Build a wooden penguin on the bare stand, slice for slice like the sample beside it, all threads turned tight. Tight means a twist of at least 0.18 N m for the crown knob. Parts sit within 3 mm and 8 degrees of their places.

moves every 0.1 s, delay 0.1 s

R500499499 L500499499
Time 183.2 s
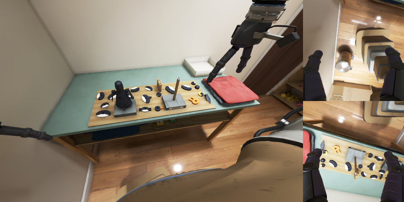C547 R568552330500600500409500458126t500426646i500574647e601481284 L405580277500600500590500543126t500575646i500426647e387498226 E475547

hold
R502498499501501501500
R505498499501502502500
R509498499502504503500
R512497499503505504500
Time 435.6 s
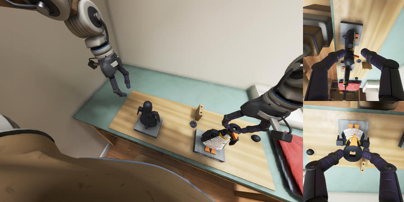C552 R577589288500600500405500531035t500473645i500524645e615502253 L476580326525597495517501598029t500523646i500477646e408499309 E520552

R500504499499498500500
R500507498
R500508498
R500509499
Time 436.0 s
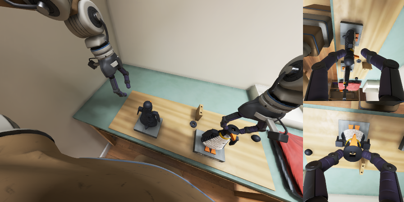C552 R577592288500600498404500528035t500473645i500524645e615503254 L476580326525597495517501598029t500523646i500477646e408499309 E520552

R500510499
R500510499
R500508498
R500506498
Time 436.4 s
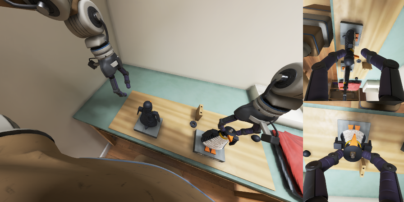C552 R577596289500600498404500529035t500473645i500524645e615506256 L476580326525597495517501598029t500523646i500477646e408499309 E520552

hold
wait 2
Rt500518494i500475490
Rt500501500i500499500
Rt500498500i500502500
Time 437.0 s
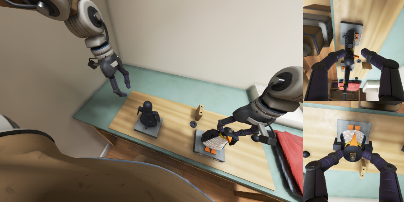C552 R577598288500600498404500528035t500472645i500524645e616507256 L476580326525597495517501598029t500523646i500477646e408499309 E520552

Rt500496500i500503500
Rt500491500i500510500
Rt500490500i500511500
Rt500495500i500509500
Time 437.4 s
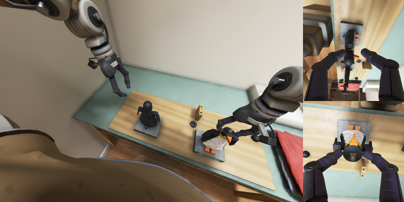C552 R577598288500600498404500528044t500468646i500528646e616507256 L476580326525597495517501598029t500523646i500477646e408499309 E520552

Ri500504500
hold
Ri500500501
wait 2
R500494499
R500485500
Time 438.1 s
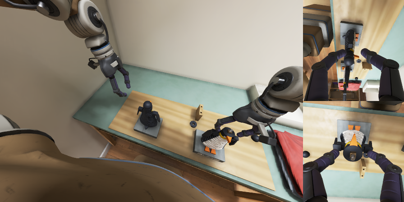C552 R577598288500600498404500528058t500462646i500537647e616507256 L476580326525597495517501598029t500523646i500477646e408499309 E520552

R503483505
R508489512500499500500
R514501522499499500500
R518516530499498500500
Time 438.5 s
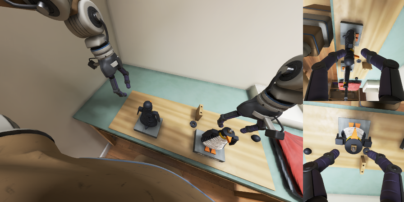C552 R579592291499600498404500528058t500462646i500537647e615505255 L476580326525597495517501598029t500523646i500477646e408499309 E520552

R518530534499497500500e489519523
R512538535499497500500e483524528
R499541532499497500500e477528531
R483542527499496500500
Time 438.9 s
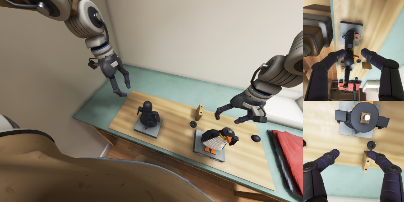C552 R585604305499600495403500525058t500462646i500537647e610512264 L476580326525597495517501598029t500523646i500477646e408499309 E520552

R471541522499496500500
R463540517500497500500
R465537511500498500500
R472533507500498500500
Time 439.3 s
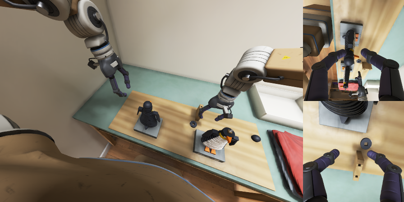C552 R575621316499600492402500520058t500462646i500537647e596526276 L476580326525597495517501598029t500523646i500477646e408499309 E520552

R482527504
R490520501501499501500
R497512499
R500505499
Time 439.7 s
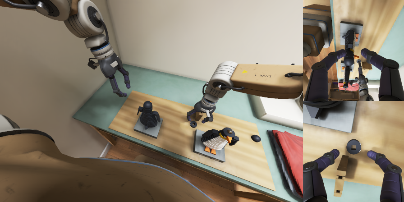C552 R566634318498600491402500517058t500462646i500537647e588535281 L476580326525597495517501598029t500523646i500477646e408499309 E520552

hold
hold
hold
R501506498
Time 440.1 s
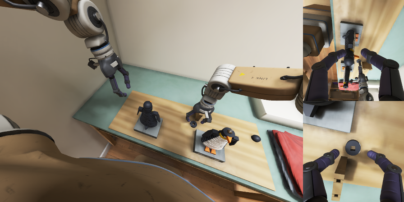C552 R566635318498600491402500517058t500462646i500537647e588537281 L476580326525597495517501598029t500523646i500477646e408499309 E520552

R501513498
R500516498
R500513498
R500510498
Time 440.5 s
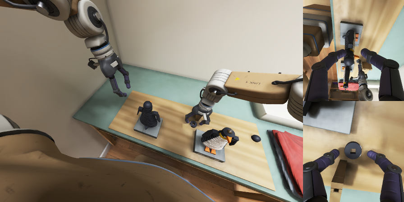C552 R566641318498600491402500517058t500462646i500537647e587540281 L476580326525597495517501598029t500523646i500477646e408499309 E520552

R501507498
hold
R501500499
hold
